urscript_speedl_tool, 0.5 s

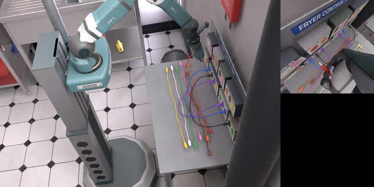R 177 1085 1156, 1 77 63, 24 61 -75, 1, tips 17 35 106, 18 57 107, 7 44 63. Camera 1359, -10 76 64, 99 13 0

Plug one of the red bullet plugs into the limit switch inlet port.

speedl(in_tool([0.020, 0.064, 0.029, -0.01, 0.11, 0.28]), a=5)
rq_move(255)
set_thumb([0.000, 0.000, 0.000])
set_index([0.000, 0.000, 0.000])
set_middle([0.000, 0.000, 0.000])
